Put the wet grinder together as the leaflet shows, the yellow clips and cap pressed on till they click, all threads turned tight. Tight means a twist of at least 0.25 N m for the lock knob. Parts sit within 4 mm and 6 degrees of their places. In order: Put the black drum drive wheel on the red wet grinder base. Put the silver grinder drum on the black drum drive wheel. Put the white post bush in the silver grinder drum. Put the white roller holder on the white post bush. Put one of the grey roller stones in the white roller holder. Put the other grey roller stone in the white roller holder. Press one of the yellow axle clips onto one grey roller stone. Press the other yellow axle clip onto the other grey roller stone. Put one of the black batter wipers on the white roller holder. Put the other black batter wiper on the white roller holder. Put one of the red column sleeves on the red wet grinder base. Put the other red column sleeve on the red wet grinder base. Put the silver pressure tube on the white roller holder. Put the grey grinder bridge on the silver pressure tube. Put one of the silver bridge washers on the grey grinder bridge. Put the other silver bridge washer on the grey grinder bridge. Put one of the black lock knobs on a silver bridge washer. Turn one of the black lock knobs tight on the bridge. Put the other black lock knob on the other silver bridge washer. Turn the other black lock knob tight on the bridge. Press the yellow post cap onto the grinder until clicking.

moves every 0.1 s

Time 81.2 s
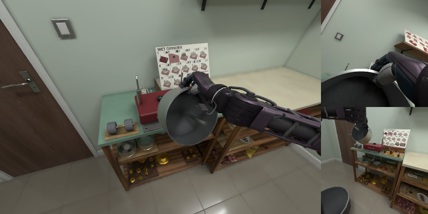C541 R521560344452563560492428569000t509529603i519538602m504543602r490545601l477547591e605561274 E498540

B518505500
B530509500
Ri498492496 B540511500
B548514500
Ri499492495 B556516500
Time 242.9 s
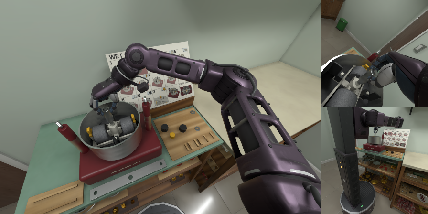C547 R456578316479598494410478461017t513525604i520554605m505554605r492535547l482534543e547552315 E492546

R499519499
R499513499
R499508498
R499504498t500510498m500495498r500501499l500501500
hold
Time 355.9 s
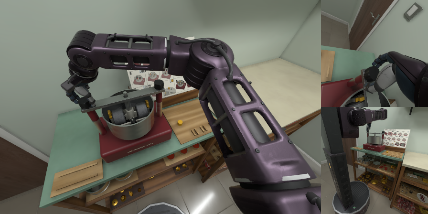C547 R436574323501600500403501526053t513506604i520572605m506572605r491534554l482533549e524537312 E492546

R499500499500447500500
R499500498500450500500e476510496
R499500499500468500500
hold
R500500498500497500500
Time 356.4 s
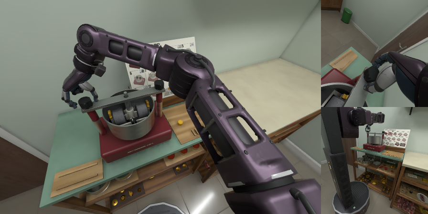C547 R436574323500600500408501462053t513506604i520572605m506572605r491534555l482533550e517542311 E492546

hold
R500500499
hold
Rt500506500i500495500m500495500
hold
Rt500506500i500495500m500495500
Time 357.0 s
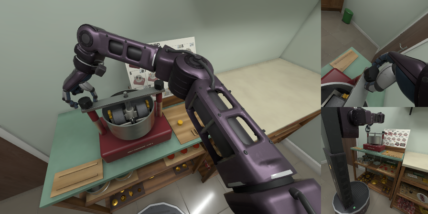C547 R436574323501600500408501461045t513510604i519568605m506568605r491534555l482533550e517542311 E492546

Rt500505500i500495500m500495500
Rt500504500i500495500m500495500
Rt500504500i500495500m500495500
Rt500504500i501500500m500495500
Rt500500501m499500500
Rt501513498i499493499m499494498l500500499
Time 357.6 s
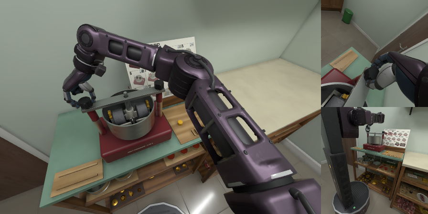C547 R436574323501600500408501461034t513516605i520563605m505562605r491534555l482533550e517542311 E492546

Rt502527492i498485497m499487495r500500498l500500498
Rt504536485i498480494m500481492l501500498
Rm500482493r500500498l501501498
R499499499501504500500t504536485i498479494m499480493r500500498l501501498e504494500
R499499499501509501500r500500498e509490501
R500498499501517501500r500500498l500500498
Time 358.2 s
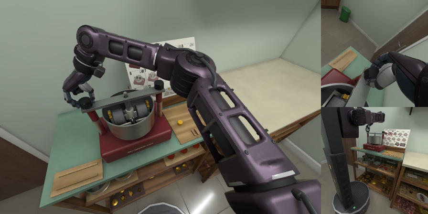C547 R436574323500600501406501466030t513518605i521561605m504560605r491534552l483534547e518541311 E492546

R500499500500527501500
R499499500500533500500t503533486i498482495m501483493r500500498l500500498
R500499499500534500500t501528490i498485496m501486495r500500498e511471494
R500499499500535501500t501527491i498486497r500501498l500501498
R500499499500535501500t501528490r500501498
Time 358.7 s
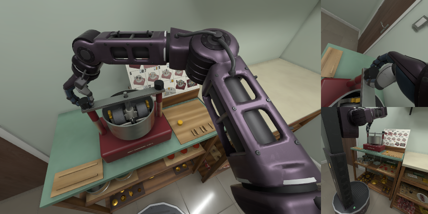C547 R436574323500600501402500519031t513518604i521561605m505561605r492534549l482534544e525529309 E492546

R500499499500535501500t501527491m500486495e493466483
R499499499500535500500r500501499l500501499
R500499499500535500500r500501499e485481486
R500499499500535500500e485497494
R500499500500535501500e484507499
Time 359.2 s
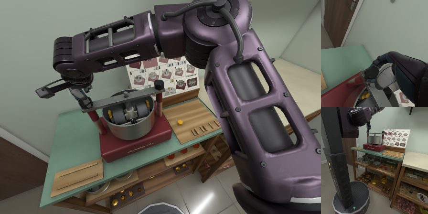C547 R436574323501600501430500572031t512518604i521561606m505561605r492536547l482535542e520518303 E492546

R500499500500535501500e481513501
R500499499500528500500e483513501
R500499499500515500500t504527491i497486496
hold
hold
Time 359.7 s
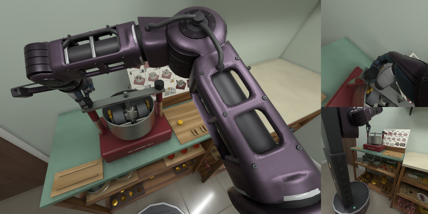C547 R436574323500600501462499592031t512517604i521561605m505561605r492536547l482535542e514522303 E492546

R500498499500496500500t503521495i498489498m500489497
R500498499500493500500t500507499i499496499m500496499
R500498499500492500500t499499500i500501500m500501500
R500498499500494500500t499497500i500503500m500504500
R500498499500496500500t499496499i500505500m500506500
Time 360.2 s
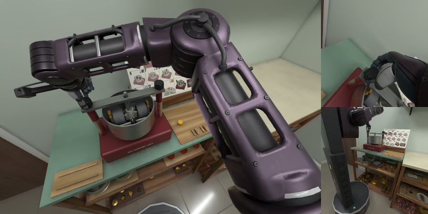C547 R436574324500600501454499589036t513514605i521563606m505562606r492536547l482535542e515523304 E492546

R500499499500497500500t499489499i500512500m500511500r500500503l500499503
Rt500491500i500508500m500507500r500499503l500499502
R500499499500498500500t500495500r500498506l501498505
R500500498500490500500t501500500l500499502
R500501498500480500500r500500503l501498503e513513510
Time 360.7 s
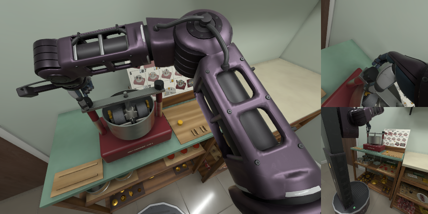C547 R436573323500600501447500585053t512506604i521572606m505571606r492534553l482533547e517523305 E492546

R500501499500468500500i499499500r500500502l500499502
R500501500500460500500r500500502
R500500500500456500500l500500501
R500500499500455500500l500500501
R499500499500455500500
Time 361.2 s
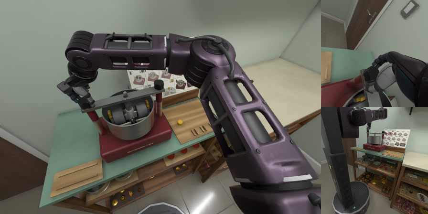C547 R436574323500600500406500533052t513506604i520571606m505571606r492534555l482532549e525535311 E492546

R499500500501455499500
R499500499501454499500
R499500498500457500500e477509496
R499500498500472501500
R500499499501488500500
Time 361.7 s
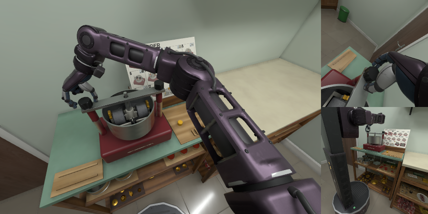C547 R436574323500600500407500464052t513506604i520571606m505571606r492534555l482532549e518544311 E492546

hold
hold
hold
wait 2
R499500499
hold
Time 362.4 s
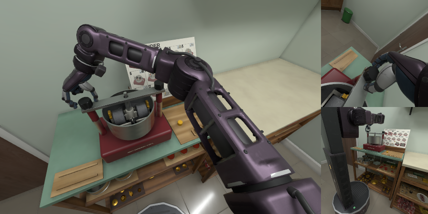C547 R436574324500600501408501462052t513506604i520571606m505571606r492534555l482532549e517544311 E492546

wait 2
Rt500506501i500496500m500495500
hold
Rt500505500i500496499m500495499
Rt500504500i500495500m500494500
Rt500504500i500495500m500495500
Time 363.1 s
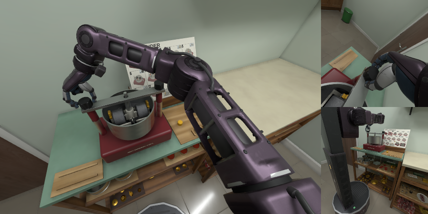C547 R436574324500600501408501462040t513513605i520566605m505565605r492534555l482532549e517544311 E492546

Rt500504500i500495500m500495500
Rt500504500i500495500m500494500
Rt499500500i500499500m500499500
Rt501514497i499494499m500493498r500500499l501501500
Rt502529491i499487497m500487495r500500497l501501498
R500500499t504538484i498481494m499482492
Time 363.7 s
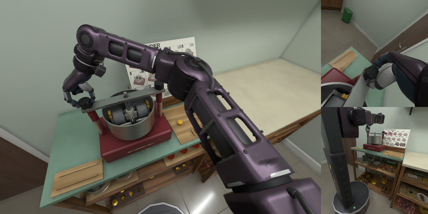C547 R436574324500600501408501462031t513517604i520562605m506561605r492534553l482533548e517544311 E492546

Rt504536485m499482492l500500498
R500500498500503500500t504537485i498479494m499480492r500500498l500500498e504495500
R500500498499509500500r500500498e509492501
R500500498499518500500r500500498l500500498
R500500498500527500500
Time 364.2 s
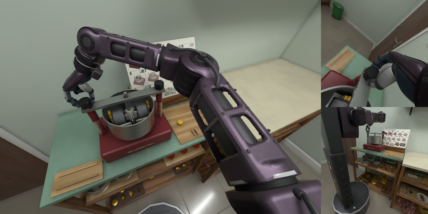C547 R436574323500600500402500478030t511518604i520560605m504560605r492534551l482533545e520541311 E492546

R500500497500534501500t506537484r500500498l500501498
R500500498500537501500e515473496
R500500498500537500500
R499500498500537500500t508537484r500501498l500501499
R499500498500537500500e493467485
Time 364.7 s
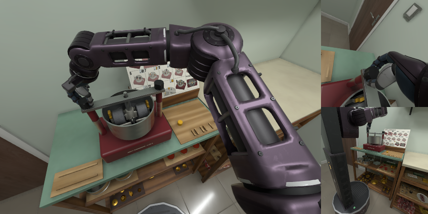C547 R436574323500600500409500541030t510518604i521560605m504560605r492534548l482535543e525528309 E492546

R499500498500537500500
R499500498500537500500e484484488
R499500498500537500500t509537484r499501499e482500495
R499500498501529500500e485507499
R499500498501516500500
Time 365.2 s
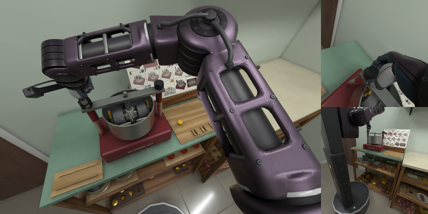C547 R436574324500600500445500583030t511518604i521561605m504560605r491536547l482535543e518522304 E492546

hold
hold
hold
R498499498500496500500t504520495i498489498m500490497e502505503
R498499498500493500500t500501500i500499500m500499500e505509506
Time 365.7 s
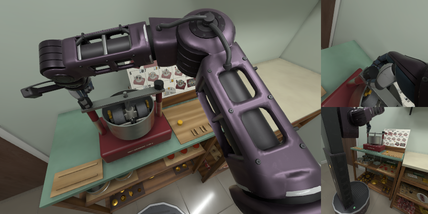C547 R436574324500600500444500583031t512517605i520561606m504561605r491536547l482535543e517523305 E492546

R499499498500492500500t500498500i500502500m500502500
R499500498500494500500t500496500i500504500m500504500e504509505
R499499498500496500500t500490499i500510499m500510499r500500501l500500501
R499499498500497500500t501488499i500512499m501513499r500499505l500499503
R500498499t501493500i500506500m501507500r500499504l500499502
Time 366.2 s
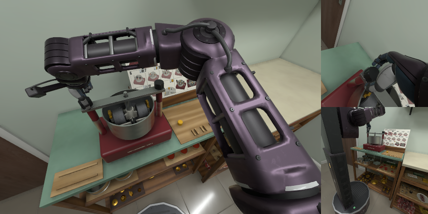C547 R436574323500600500437500577054t512506604i521573605m504573605r491535550l481534545e519526307 E492546

R500499499500498500500t501498500m501501500l501498504
R500500499500490500500t500501500i499498500r500498503l500500503
R499502499500479500500t500502500
R500501499500465500500r500499502l500500501
R500500500500455500500r500500501l500500501
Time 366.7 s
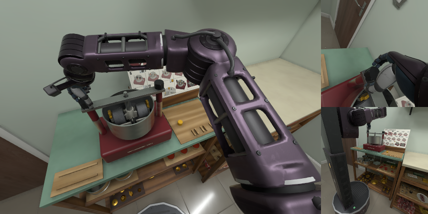C547 R436574323500600500414500550053t512507604i520572605m505572605r491533554l481534548e523531310 E492546

R500500500500450500500r500501501
R500500500501448500500l501500501e496526506
R499500499501447500500r500501501
R499500498501451500500e475514497
R499501498500468501500r500500501l500499501
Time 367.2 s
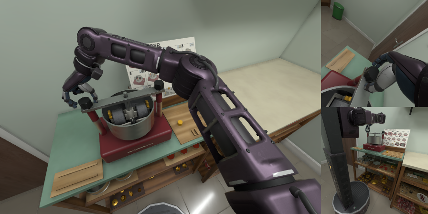C547 R436574323500600500406500467052t512507604i520572605m505572605r491534555l482534549e519543312 E492546

R499499499500486501500
R500499499
hold
hold
Rt500506500i500495500m500495500
hold
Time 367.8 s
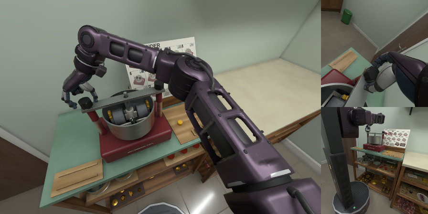C547 R436574323499600500408499462050t512508604i520571605m505571605r491533555l482533550e517544311 E492546

Rt500506500i500495500m500495500
Rt500504500i500495500m500495500
Rt500504500i500495500m500495500
Rt500504500i500495500m500495500
Rt500499500i500496500m500495500
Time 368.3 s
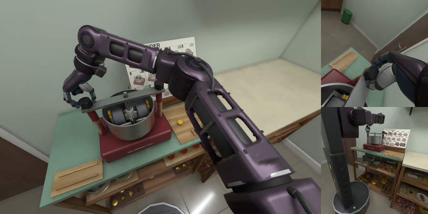C547 R436574323499600500408499462035t512514604i520562605m505563605r491533555l482533550e517544311 E492546

Ri500496500m500495500
Rt501507499i500497499m500497499
Rt502523495i499491498m500491497r500500498l501500498
Rt503536488i498485496m500485494
Rt504537486i498483495m500483493r500500497
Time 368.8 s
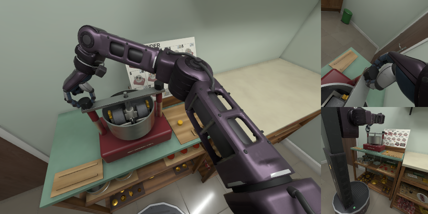C547 R436574323499600500408499462031t512517604i520560605m505560605r492533554l482533549e517544311 E492546

R500499498501503499500t504537485i498480494m499481492l501500498e502494500
R500499498501509499500r500500498e508488500
R500499498501518499500t505536485r500500498l500500498
R500499499501528500500r500500498l500500498
R500499499501534500500
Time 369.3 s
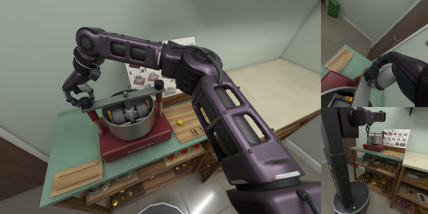C547 R436574323501600501401501484030t510517604i520559605m504559605r492533551l482533546e522539311 E492546

R500499499500536500500t508537485r500500498l500501498e513470494
R500499499500537501500
R500499499500537501500
R500499499500537500500r500501499l500501499
R500499499500538500500
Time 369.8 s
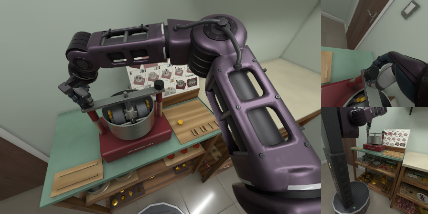C547 R436574323501600501411500545029t508518604i521559605m504560605r492533549l482534544e524523307 E492546

R500499499500538500500e483482487
R500499500500538500500t513536485i497481494r500501499l500501499e482497493
R501499500500531500500t516536485m500480492e485505498
R501499500501517500500
Rt519537485r500501499
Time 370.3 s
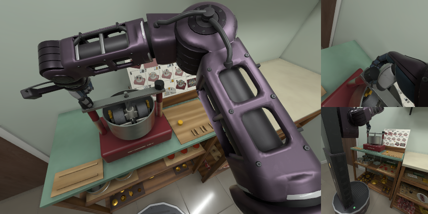C547 R436574323501600501445499583028t503518603i523557605m505560605r492535548l482535543e517521304 E492546

R501499499500497500500t521537484
R501499499499497500500i495482494
Rt522538483i495481493r499501500
hold
hold
R501499499500498500500t513522494i496489496m499488496
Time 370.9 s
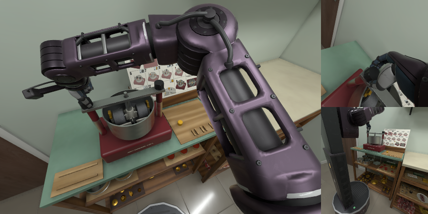C547 R436574323500600501442500581028t505518604i523558605m505560605r491536547l482535543e518521304 E492546

R501499499500494500500t501502500i500499500m500499500e506511507
R501498499500494500500t500498500i500502500m500502500r501500500
R501498499500496500500t500496500i500503500m500504500e505511506
R501498499500497500500t502491500i500508500m500509500r500499501l500500501
R500499498500497500500t505489500i499513500m500511500r499500503l500498502
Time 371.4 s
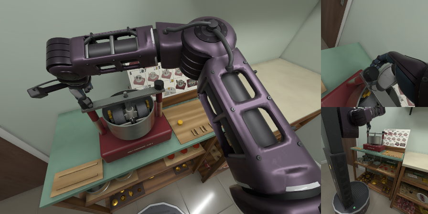C547 R436574323500600501435500576039t505513604i523563605m505565605r492536547l481535543e520526307 E492546

Rt506493501i497510500m500505500r500499504l501498505
R499498499t505498501i497504500l500499503
R500491499t503501500i498499500r500498504l500500501
R501484498t502502500l500500501
R508475494500499500500r500499503
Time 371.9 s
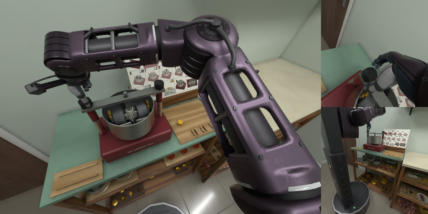C547 R437570323500600501433500575051t512507604i520571605m505571605r492534553l482534547e521525307 E492546

R519472489500498500500
R538481484500496500500l500500501
R554495481500494500500r500500501l500500501e556493503
R564508485499493500500l501499502e565501503
R566516490499493499500
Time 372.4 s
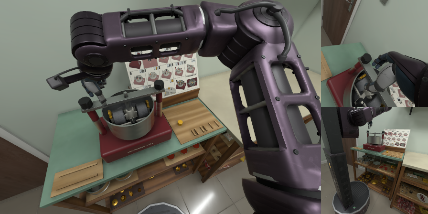C547 R453564317499600501429499570050t512508604i520571605m505571605r492533555l482533548e542520307 E492546

R565521497499492499500
R563525502500491499500
R562527508499491499500
R561529513499491499500
R558531518499491499500
